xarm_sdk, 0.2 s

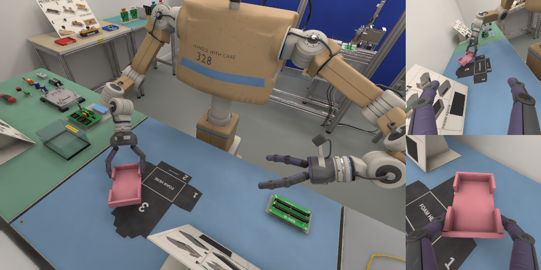R 515 -154 68, 57 43 -70, 61 -79 1, 89, tips 0 -53 146, 0 53 147. L 422 288 257, 15 -89 -43, -94 0 -33, 126, tips 0 75 146, 0 -74 147. Base. Camera 794 249 682, -66 -28 -69, -44 90 6
right.set_servo_cartesian([515.0, -153.6, 68.4, 178.8, -45.3, 38.6])
right.set_gripper_position(602)
right.move_thumb(0.0, -53.3, 146.1)
right.move_index(0.0, 52.7, 147.2)
left.set_servo_cartesian([422.1, 288.4, 256.7, -142.4, -57.4, -123.0])
left.set_gripper_position(850)
left.move_thumb(0.0, 74.6, 146.0)
left.move_index(0.0, -74.1, 146.5)
base.move(0.0, 0.0, 0.0)

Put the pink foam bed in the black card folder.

right.set_servo_cartesian([498.1, -135.1, 66.9, 179.3, -44.8, 51.7])
right.set_gripper_position(501)
right.move_thumb(0.0, -25.3, 143.5)
right.move_index(0.0, 10.4, 140.3)
left.set_servo_cartesian([421.9, 288.5, 256.7, -142.3, -57.4, -123.1])
